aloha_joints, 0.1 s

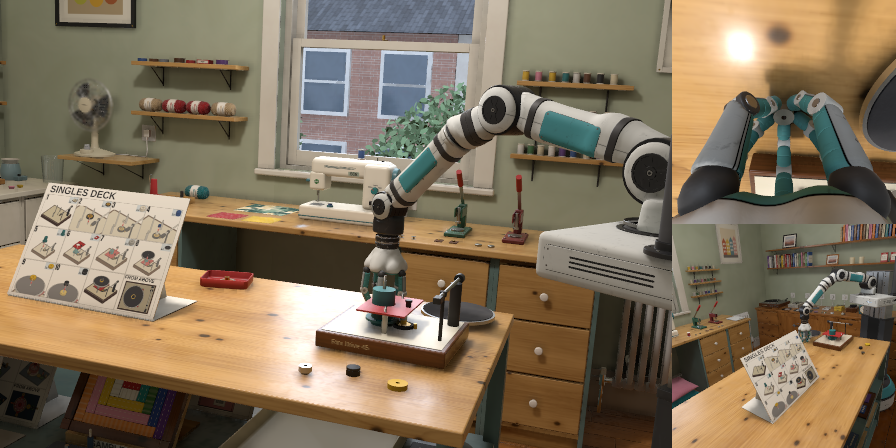R joints -1 69 63 0 47 -160, 729 16 17, 0 0 -100, -95 32 0, 23, tips 0 -19 148, 18 -6 148, 12 16 147, -12 17 147, -19 -6 147. Torso joints 781. Base. Camera -572 1287 538, 75 -64 -17, -64 -77 5
[-0.023, 1.210, 1.106, 0.000, 0.825, -2.791, 0.15, 0.000, -0.019, 0.148, 0.018, -0.006, 0.148, 0.012, 0.016, 0.147, -0.012, 0.017, 0.147, -0.019, -0.006, 0.147, 0.781, 0.000, 0.000, 0.000]

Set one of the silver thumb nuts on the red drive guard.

[-0.023, 1.211, 1.106, 0.000, 0.825, -2.791, 0.04, 0.000, -0.009, 0.142, 0.005, -0.002, 0.139, 0.004, 0.005, 0.140, -0.004, 0.005, 0.140, -0.006, -0.002, 0.140, 0.781, 0.000, 0.000, 0.000]
